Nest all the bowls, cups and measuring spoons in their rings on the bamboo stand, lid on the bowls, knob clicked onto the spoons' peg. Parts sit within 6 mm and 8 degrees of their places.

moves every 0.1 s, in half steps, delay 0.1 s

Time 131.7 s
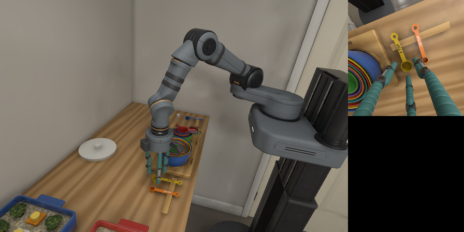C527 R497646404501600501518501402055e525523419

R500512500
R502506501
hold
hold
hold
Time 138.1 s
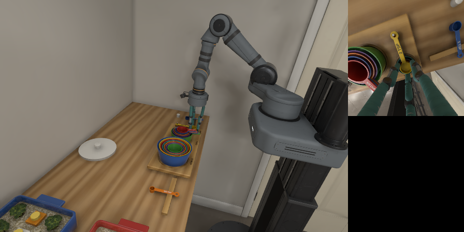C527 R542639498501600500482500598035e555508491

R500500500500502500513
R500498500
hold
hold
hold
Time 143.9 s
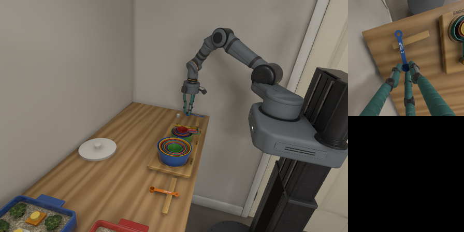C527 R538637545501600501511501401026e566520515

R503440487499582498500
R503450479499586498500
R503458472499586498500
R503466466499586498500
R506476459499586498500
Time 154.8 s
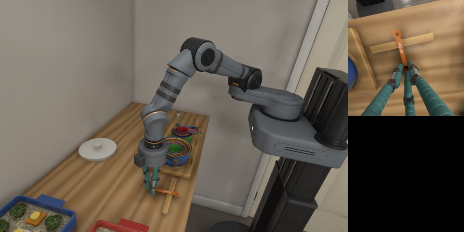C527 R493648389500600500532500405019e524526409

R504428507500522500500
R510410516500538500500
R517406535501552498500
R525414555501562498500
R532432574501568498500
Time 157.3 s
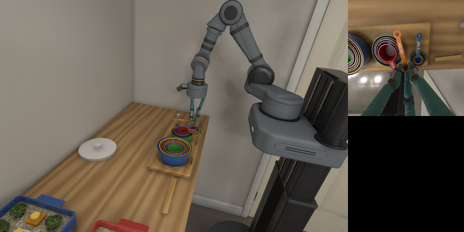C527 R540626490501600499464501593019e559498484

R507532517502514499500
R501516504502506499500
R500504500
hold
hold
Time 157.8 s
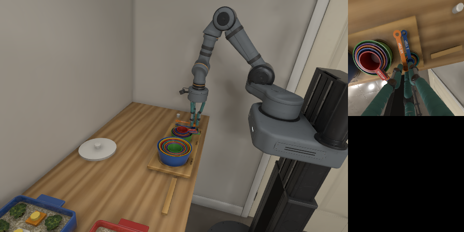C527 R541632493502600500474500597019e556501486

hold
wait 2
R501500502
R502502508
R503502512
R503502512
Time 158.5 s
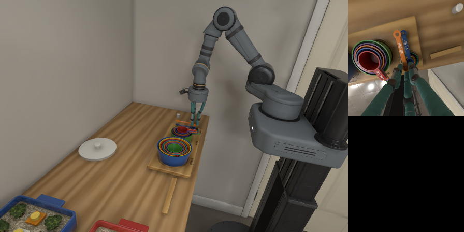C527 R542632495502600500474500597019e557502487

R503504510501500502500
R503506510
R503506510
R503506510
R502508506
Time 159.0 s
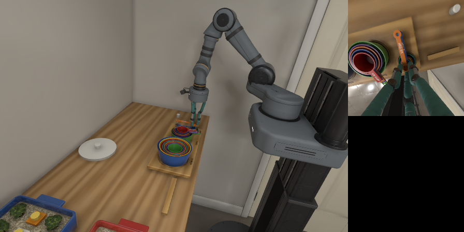C527 R542633497501600500474500597019e557503489

R501510502
R499510502
R498510501
R500510500
R500512500
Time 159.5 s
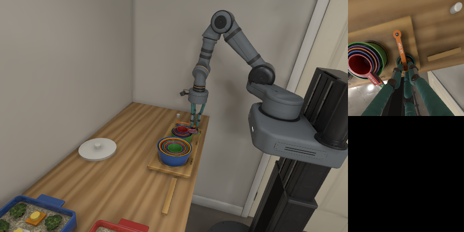C527 R542636498501600500474500597019e555505491

R500512500
R500510500
R502506499
hold
hold
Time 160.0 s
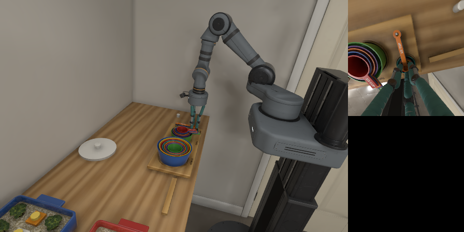C527 R542638498500600500474500596019e554507491

R502498499500500500513
hold
R501498502
R498498501
hold
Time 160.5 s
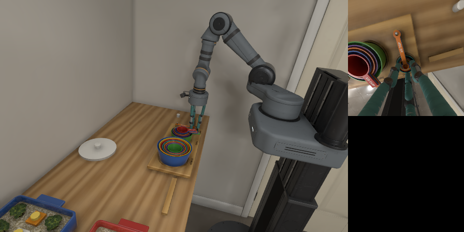C527 R543638498500600500474500597032e554507491

hold
hold
R498480501500496500500
R493460496501490502515
R471448485501474502500
R445446473501460504500
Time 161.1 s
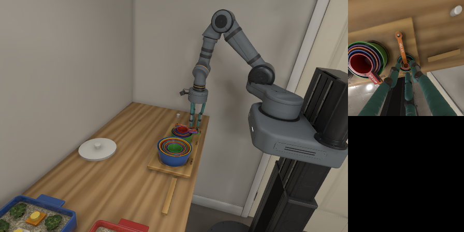C527 R541632497500600501468499595032e558501487

R420456463501446504500
R406470457502436506500
R401480454502430506500e474506463
R403486455504426507500
R410490458504424507500
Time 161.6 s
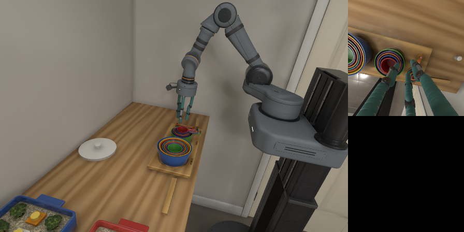C527 R518622487495600501422495563046e552499477

R410494458506422509500
R411496459508422508500
R413498461508420508500
R414498463508420508500
R416500462510420508500
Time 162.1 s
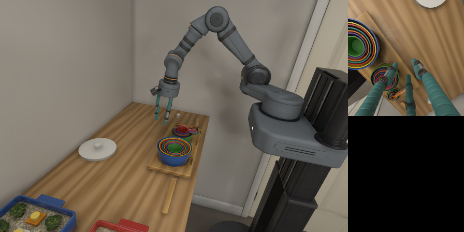C527 R494621475488599502401488493047e541505469

R415500460513420509500
R415502460515420509500
R413502461515422509500
R413504461517422508500
R411506461517422508500
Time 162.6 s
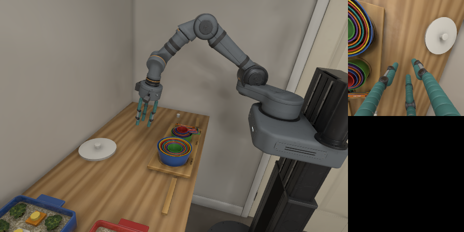C527 R470621465480598502434488426047e529513461

R411508459519424508500
R409510460519426508500
R406514457519428508500
R404522457519430508500
R404530459519434508500
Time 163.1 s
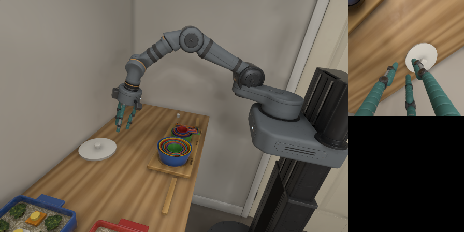C527 R445624454474596502499502400047e515527451

R417540466519446508500
R433548474514458507500
R457544487510472506500
R479534497505484505500
R492518502
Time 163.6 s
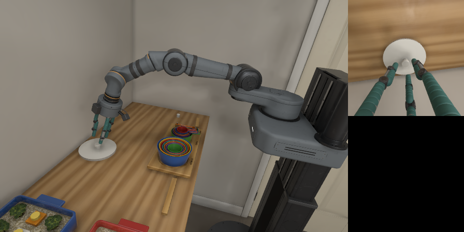C527 R428635446469595503538515409047e506545444

hold
hold
hold
hold
hold
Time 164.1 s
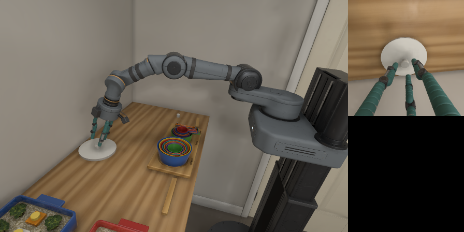C527 R427637447468595503539516410047e506546444

R495512505
R489526507
R487532506
R488530501
R492524500
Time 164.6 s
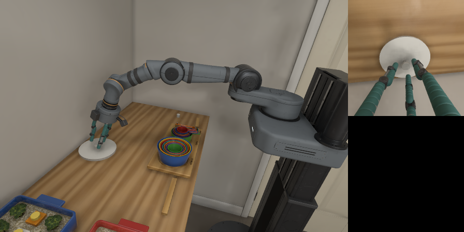C527 R425643448468595503539516409047e504553444

R494518500500500500473
R496510501
R496506501
hold
hold
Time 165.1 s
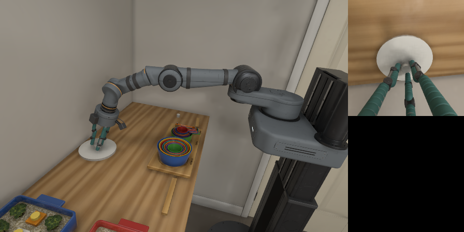C527 R424645448468595503539516409031e504558443

hold
hold
hold
R500482500
R502460499
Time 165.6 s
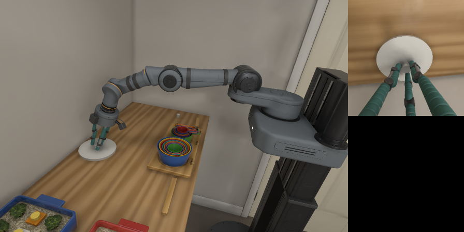C527 R424644448468595503539516409030e504557443

R508430498
R518410497
R538404496e533398516
R562412494e551394520
R589432491
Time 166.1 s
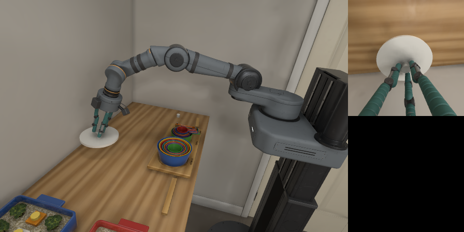C527 R431622447467594503539517409030e511532446

R605452489
R614472486
R618484485
R618494485
R618500485
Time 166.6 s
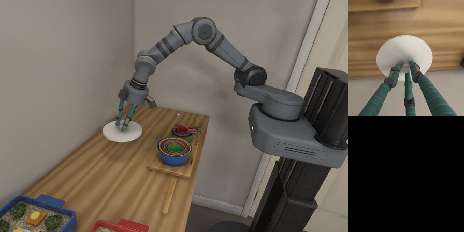C527 R461614443467594503539517410030e533510449

R619504487
R619506487
R618510485
R614514486
R600518488
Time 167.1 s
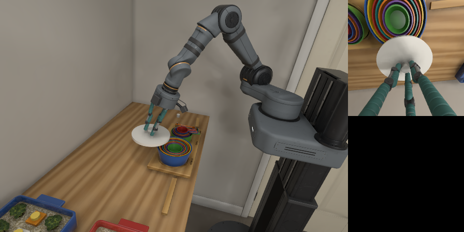C527 R493616439467594503539516410030e552501449

R582520489
R558522491
R536520495
R516512498
hold
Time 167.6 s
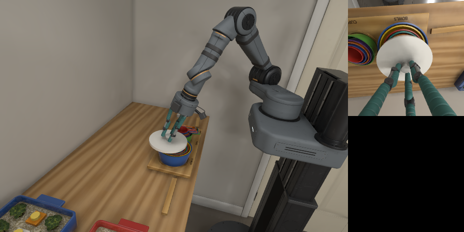C527 R507621437468595502540516409030e561502448

hold
hold
hold
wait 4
R515502496
R530504494
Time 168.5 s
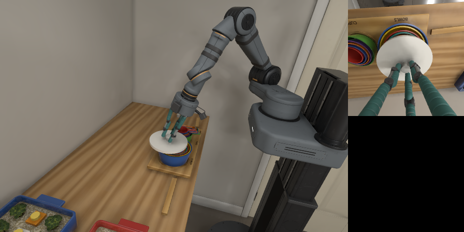C527 R507621437468595502540515409030e562502448

R534508495
R532512496
R518516497
R506518498
R500518500
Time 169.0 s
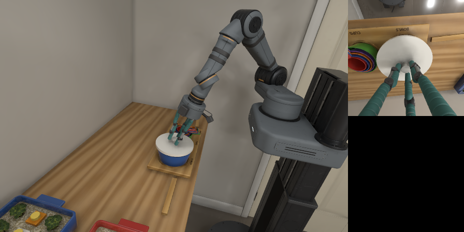C527 R514624436468595502540515409030e566505447

R500514500
R500506500
hold
hold
R500498500500500500513
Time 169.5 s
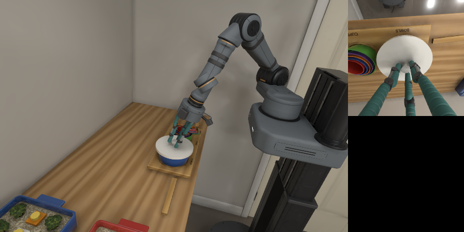C527 R514626436468595502540515409030e566506447

hold
hold
hold
hold
hold
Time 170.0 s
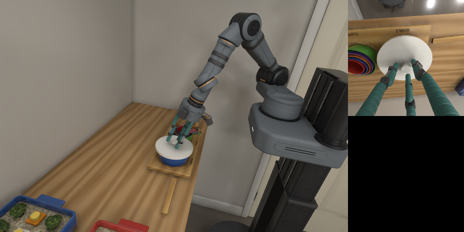C527 R514626436468595502540515409043e566506447

hold
R500482500
R501466502
R501462512
R501468527499500498503
R503474557499500496500
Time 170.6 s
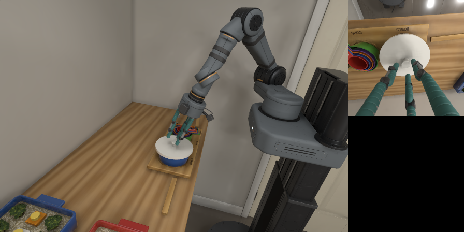C527 R514619438468595502540515409043e567499450

R506480585501500496500
R507484604500500494500
R508488610500500492500e483476560
R506490602500500492500e490484556
R506490594500500494500
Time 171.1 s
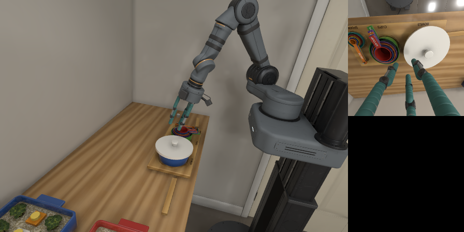C527 R516615462473596501540512409046e564492465

R506490594500500494500
R508492608502500491500
R508496618501500489500
R506498618499500490500
R506500618499500490500
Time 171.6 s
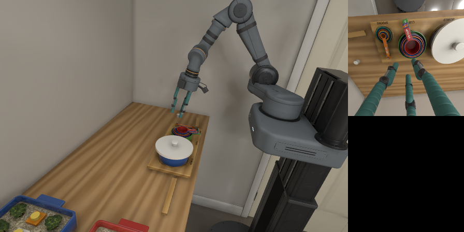C527 R518613491482598501541508409046e567495481

R508502618502500491500
R511506619502500491500
R508510618501500489500
R506518618501500489500
R505528614502500491500
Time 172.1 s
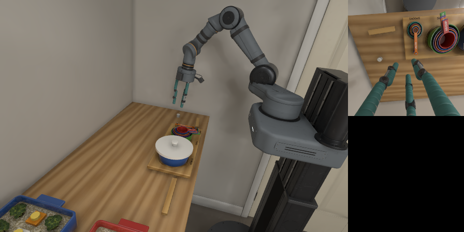C527 R521614523491600500542503409046e563504499

R508542608502500493500
R507562595502500493500
R504578578502500493500
R501584549503500495500
R498576525503500497500
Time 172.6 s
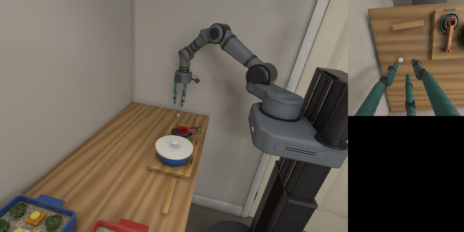C527 R523630549499600499542499409046e557524515

R498556509
R499534502
R498516501
R498504501502500499500
hold
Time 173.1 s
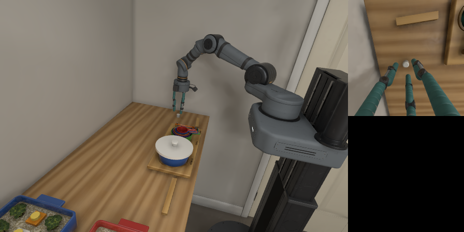C527 R523641551500600500542500409046e554531517

hold
R499500498
hold
hold
R502516501
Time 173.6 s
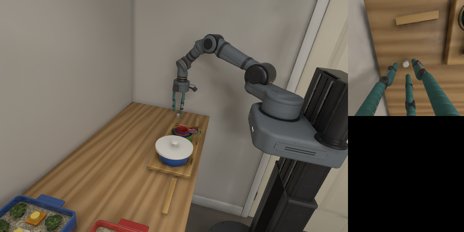C527 R523641551501600500542500409046e554531517

R506530500
R504530501
R502522499500500500465
R500514500
hold
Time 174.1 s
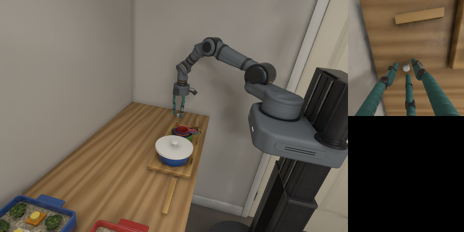C527 R524647551501600500542500409039e554535518

hold
R500500500
hold
hold
hold
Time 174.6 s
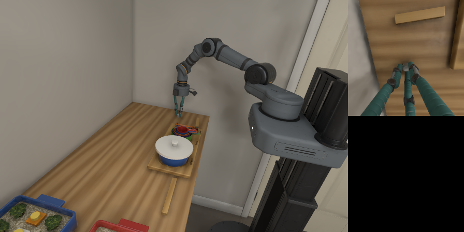C527 R524647551501600500542500409020e554535518

R500482500
R499460498
R499434490
R496420476e518444475
R492426453e509440464
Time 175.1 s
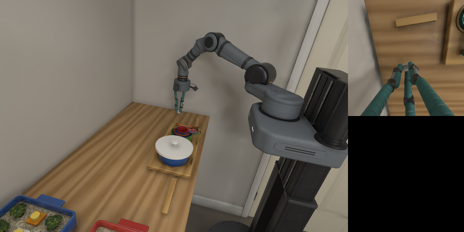C527 R523634549500600501542501409020e556525514

R487442429e500438452
R479462404e491444442
R477480390e484454438
R478494386499500498500e479466437
R479504388e478478440
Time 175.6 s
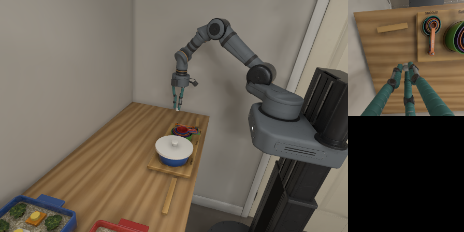C527 R518625523500600501542501409020e554511499

R482512401e474488449
R485516421e475496461
R489520449e482510478
R495520472
R499514490
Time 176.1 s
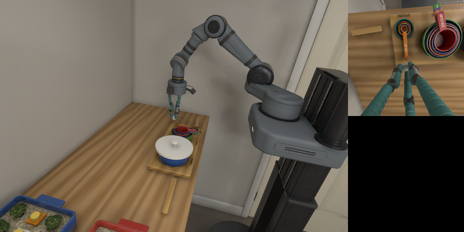C527 R514630505501600501542500409020e549511489

R499504498500500500500
hold
hold
hold
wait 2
R502500499
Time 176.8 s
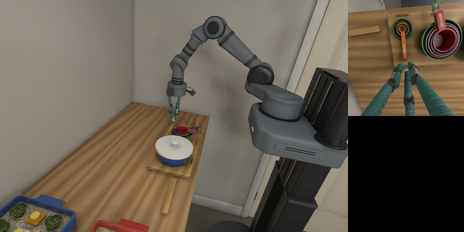C527 R514630505501600501542500409020e548511489

R508502500
R512502499
R512500499
R510502499
R510502499
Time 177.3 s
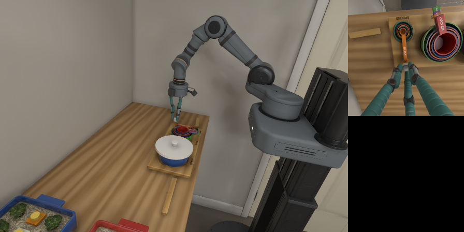C527 R517630504501600501542501409020e549510489

R512502499
R510504499
R506508500
R504512501
R502512499
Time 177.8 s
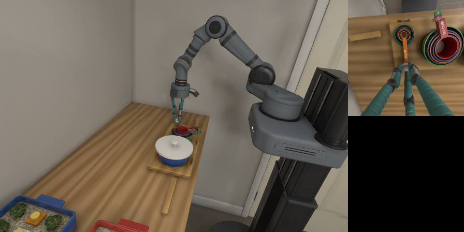C527 R519632504501600501542500409020e550511490

R502510499
R502510499
R500512500
hold
R499500502
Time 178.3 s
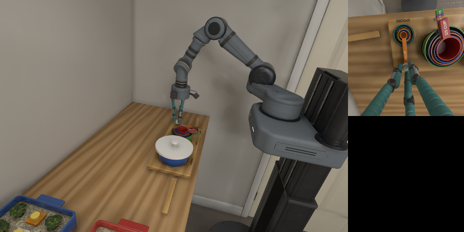C527 R519635504501600501542500409020e549512490

hold
hold
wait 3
R501500502
R501502502
R501504502
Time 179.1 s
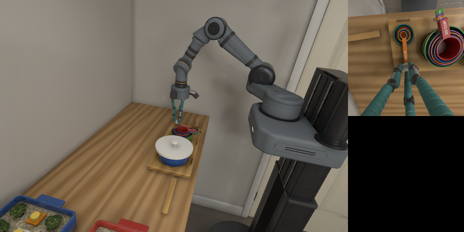C527 R519634504501600501542500409020e549512490

R501506502
R501506502
R501506502
hold
hold
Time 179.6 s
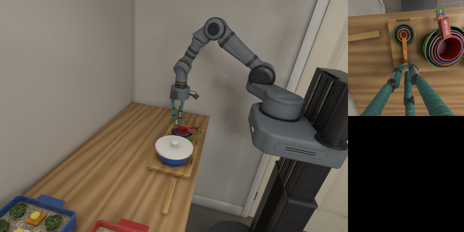C527 R519635504501600501542500409020e549512490

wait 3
R501506504
hold
R502506501
hold
hold
R502506499
R499506498
R500508500
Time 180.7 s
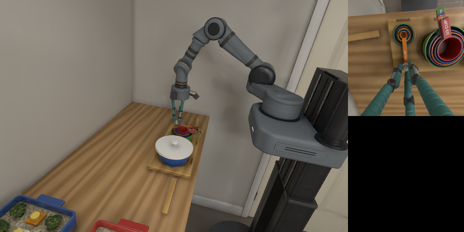C527 R519635504501600501542501409020e549512490

R498506501
hold
R496506501
R497506503
R499506504
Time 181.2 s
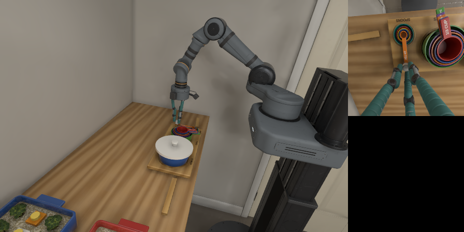C527 R519635504501600501542500409020e549512490

hold
R500506506
R502506506
R502506508
R504506507
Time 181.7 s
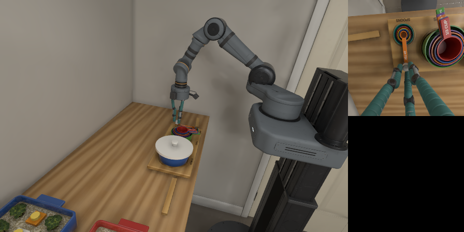C527 R519635504501600500542500409020e549512491

R506506507
R507506504
hold
hold
R509506502
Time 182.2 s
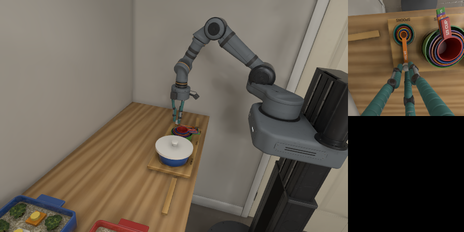C527 R519635504500600501542501409020e549512490

R508508500
hold
R506506498
R505506497
R503508497
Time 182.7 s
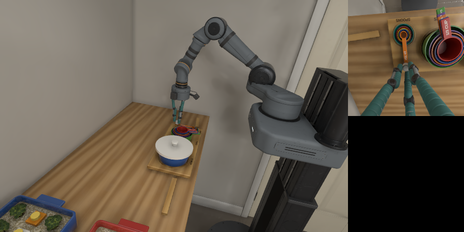C527 R519635504500600501542501409020e549512490

R503508495
R499506496
hold
R497508497
R496508499
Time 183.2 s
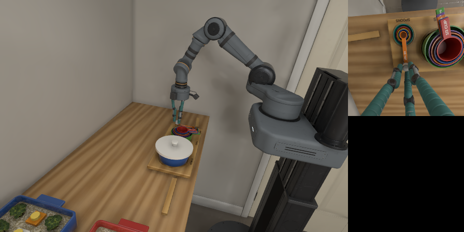C527 R519635504501600501542501409020e549512490

R494506500
R494506502
R493506504
R493506506
R493506506
